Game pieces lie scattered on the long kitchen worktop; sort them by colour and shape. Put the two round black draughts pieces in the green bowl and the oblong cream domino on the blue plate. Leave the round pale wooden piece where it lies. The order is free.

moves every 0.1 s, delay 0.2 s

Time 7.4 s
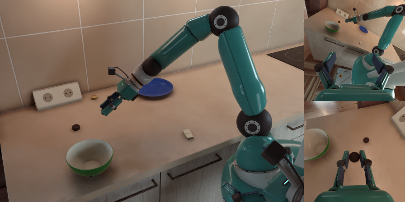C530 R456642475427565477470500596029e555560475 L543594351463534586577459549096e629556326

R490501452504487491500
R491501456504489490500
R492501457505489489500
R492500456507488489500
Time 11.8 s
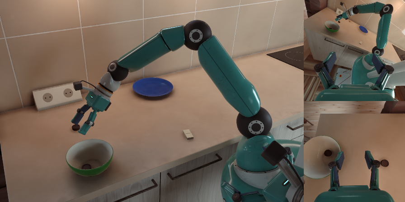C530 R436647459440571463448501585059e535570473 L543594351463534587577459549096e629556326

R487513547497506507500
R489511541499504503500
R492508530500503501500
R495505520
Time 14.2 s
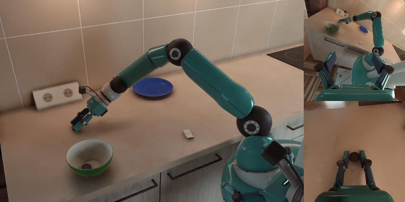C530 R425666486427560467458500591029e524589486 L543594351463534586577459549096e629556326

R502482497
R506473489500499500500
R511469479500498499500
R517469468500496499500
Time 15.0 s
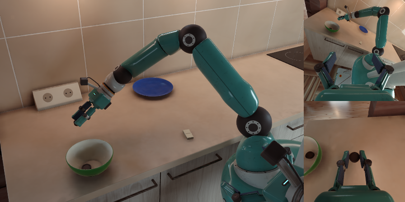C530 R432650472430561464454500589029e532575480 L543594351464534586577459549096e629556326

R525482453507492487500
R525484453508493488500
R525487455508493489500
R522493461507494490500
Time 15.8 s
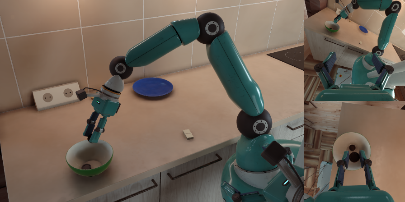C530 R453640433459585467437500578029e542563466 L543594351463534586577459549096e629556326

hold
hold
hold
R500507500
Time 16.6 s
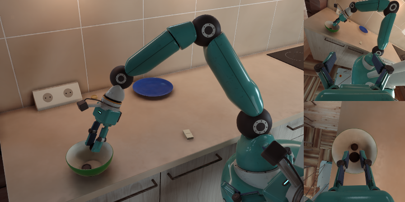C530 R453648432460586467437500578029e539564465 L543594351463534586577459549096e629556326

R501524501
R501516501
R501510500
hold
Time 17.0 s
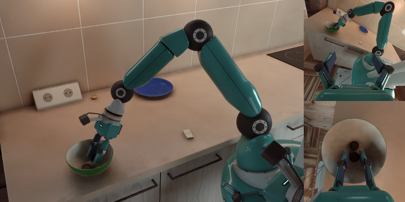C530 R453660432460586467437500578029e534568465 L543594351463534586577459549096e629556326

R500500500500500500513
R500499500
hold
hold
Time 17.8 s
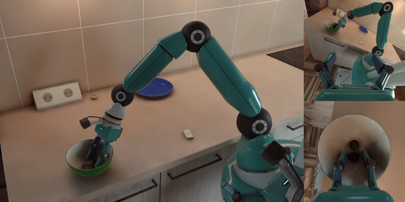C530 R453662431460586467437500578042e533569465 L543594351463534586577459549096e629556326

R504468502499500501500
R508462504498499502500
R516462508496495505500
R524468513494491507500
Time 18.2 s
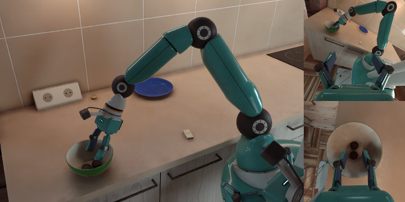C530 R454652432459585467437500578048e537566466 L543594351464534587577459549096e629556326

R529478517493489507500
R532488519492487507500
R535497520492485506500
R537502521493484506500
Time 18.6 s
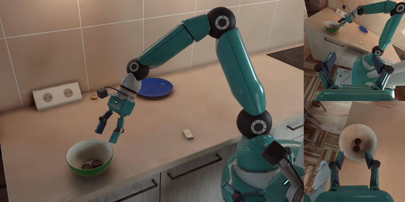C530 R463641437457579456429500570059e551560470 L543594351464534587577459549096e629556326

R540506523495484504500
R542509524498483501500
R543510525500482499500
R544511525500481499500
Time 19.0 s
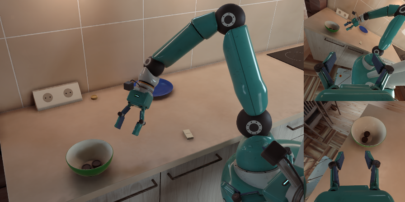C530 R479642446462570439415500553059e559558473 L543594351464534587577459549096e629556326

R545512526500481499500
R545512526501482499500
R545511526501482499500
R545511526501481499500
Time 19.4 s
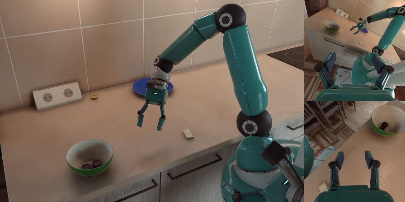C530 R500647459481569430403499526059e560558475 L543594351464534587577459549096e629556326

R545511527501481499500
R545511527501483498500
R542511525501486498500
R537510522500490499500
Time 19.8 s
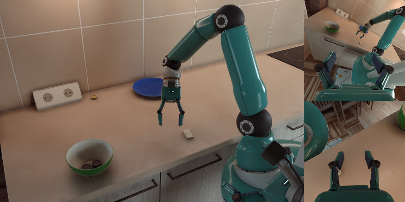C530 R519651470499569428400499500059e560560478 L543594351464534587577459549096e629556326

R529507517
R520505512
R511503506
R504501502501499499500
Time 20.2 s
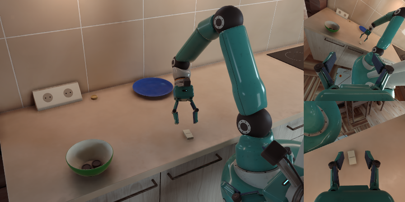C530 R532654477507569428401499490059e560561482 L543594351464534587577459549096e629556326

R500499501
hold
R500500500
R501506497500499500500
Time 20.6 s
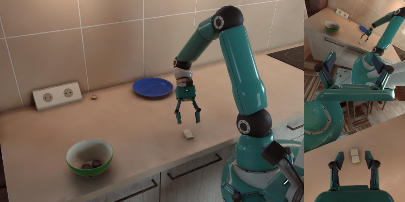C530 R535655479508570429401500489059e560561482 L543594351463534586577459549096e629556326

R501513495
R500517494500499499500
R500518494
R500514497
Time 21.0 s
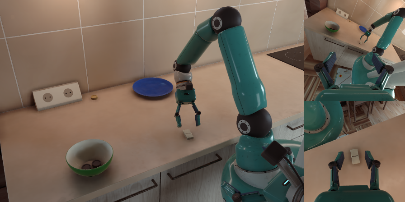C530 R535659477509570429401500488059e559562483 L543594351463534586577459549096e629556326

R500509499500500500460
R500505500500500500460
R500502500500500501460
R500500500500500501461
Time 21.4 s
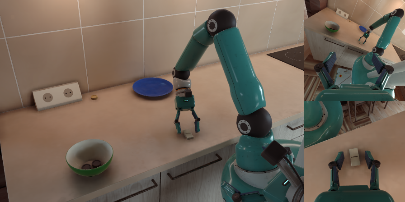C530 R535665476510569429401501487059e556565486 L543594351463534586577459549096e629556326

hold
hold
hold
hold
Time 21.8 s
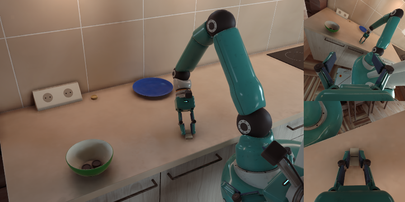C530 R535666476509569429401500487025e556566487 L543594351463534586577459549096e629556326

hold
hold
R500491501
R499482504
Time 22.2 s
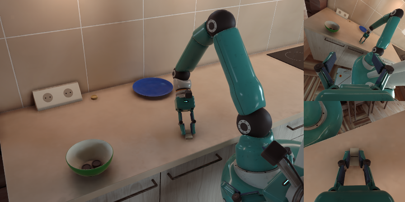C530 R535666476509569429401500487025e556566487 L543594351463534586577459549096e629556326

R495478514500502500500
R491478526500504499500
R488483534500509499500
R487489536500513500500
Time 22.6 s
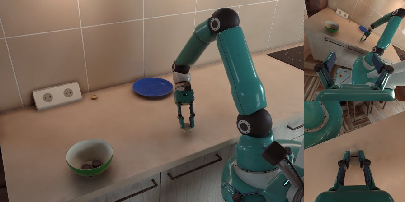C530 R533659480508570429401500489025e558564485 L543594350463534587577459549096e629556326

R487494535500516501500
R488497533500517500500
R488499532500518500500
R488499532500518500500
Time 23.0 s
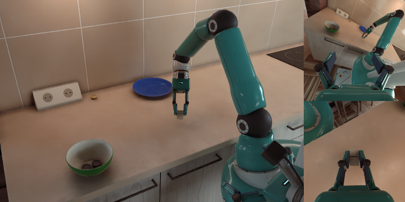C530 R527654495494570429400500509025e558566489 L543594351463534587577459549096e629556326

R488499532500518500500
R488499532500518500500
R488499532501518500500
R488499532501517500500
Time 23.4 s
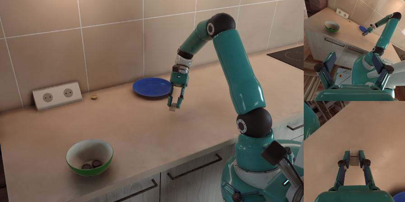C530 R522654509475569432406501535025e558570495 L543594351463534587577459549096e629556326

R488499532501517501500
R488500532500518501500
R488500533500518500500
R488499533500518500500
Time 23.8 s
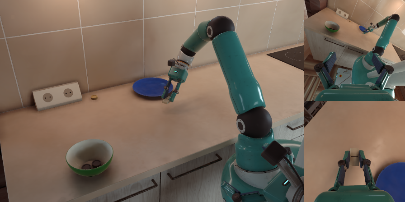C530 R517654522461570440417500555025e559574499 L543594351463534586577459549096e629556326

R489499532501518500500
R489499532501518500500
R488499533500518500500
R488499533500518501500
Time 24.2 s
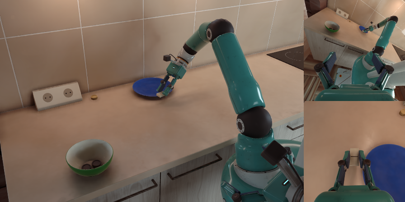C530 R512655538445570455437501578025e560577503 L543594351463534586577459549096e629556326

R488499534501518501500
R488499534501517500500
R488499535501514500500
R488499535500511500500
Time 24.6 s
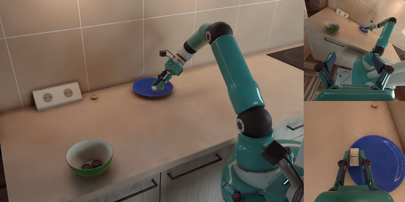C530 R507655552434570471460500592025e560581507 L543594351463534586577459549096e629556326

R490499529500506500500
R493499520
R496499510501501501500
hold
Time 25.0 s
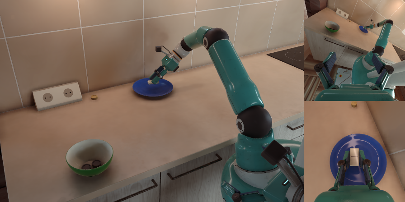C530 R502655566432570480472501596025e559588512 L543594351463534586577459549096e629556326

hold
hold
R501506500
R501513500
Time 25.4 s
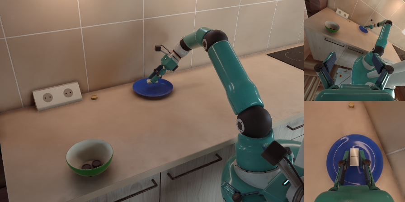C530 R501655567431570481473500596025e559590513 L543594351463534586577459549096e629556326

R501516500499500500500
R500515500
R500512500
R501509500
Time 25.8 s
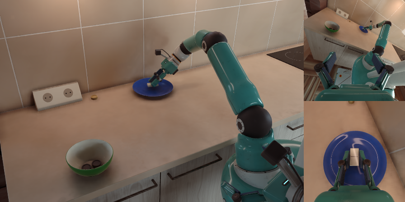C530 R502659567431569480473500596025e559592514 L543594351463534586577459549096e629556326

R501504500
R500501500500500500511
hold
hold
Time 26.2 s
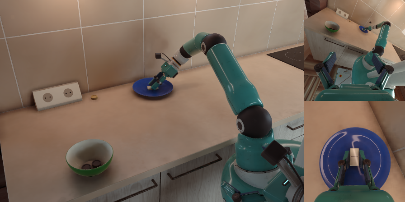C530 R502664567431569480473500596025e559594515 L543594351463534586577459549096e629556326

hold
R501499500
hold
hold
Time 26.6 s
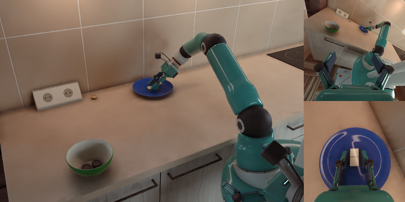C530 R501664567431569480473500596036e558594515 L543594351463534586577459549096e629556326

hold
R501490500500500500540
R503481501500500500540
R509470503500500500540
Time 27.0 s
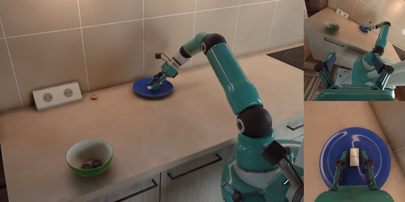C530 R502664567431569480473501596036e559594515 L543594351463534586577459549096e629556326

R514463504500500500540
R518457505500500500540
R520455505500500500533
R520457506
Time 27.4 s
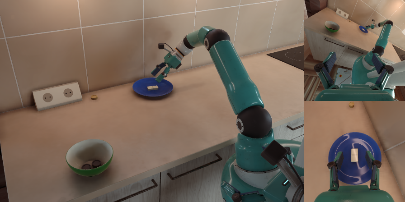C530 R506650569431569480473500596069e561589513 L543594351463534586577459549096e629556326

R518464505500499500500
R513473504
R509482503
R504491501
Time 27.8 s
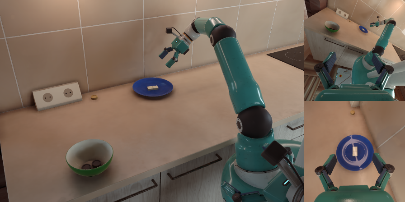C530 R514633571431570480472500596096e565585512 L543594351463534586577459549096e629556326

hold
R500499501
hold
hold
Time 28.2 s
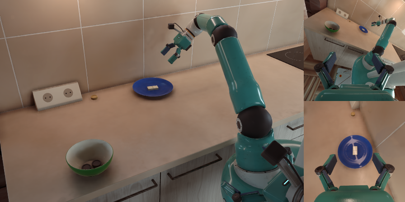C530 R516630571431570480472500596096e566585512 L543594351463534586577459549096e629556326

hold
hold
hold
hold
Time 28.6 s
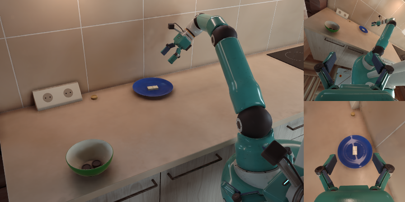C530 R516630571431570480472500596096e566585512 L543594351463534586577459549096e629556326

hold
hold
hold
hold
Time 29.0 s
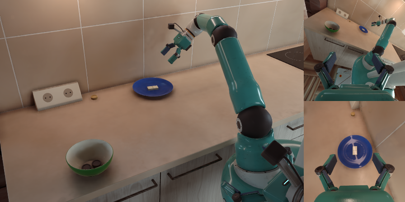C530 R516630571431570480472500596096e566585512 L543594351463534586577459549096e629556326

hold
hold
hold
hold
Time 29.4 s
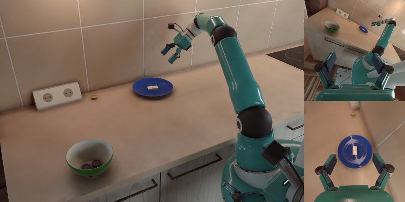C530 R516630571431570480472500596096e566585512 L543594351463534586577459549096e629556326

hold
hold
hold
hold
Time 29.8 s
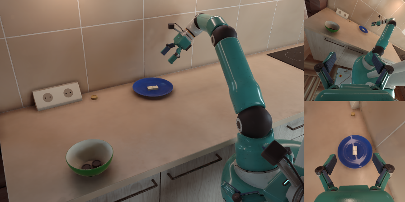C530 R516630571431570480472500596096e566585512 L543594351463534586577459549096e629556326

done
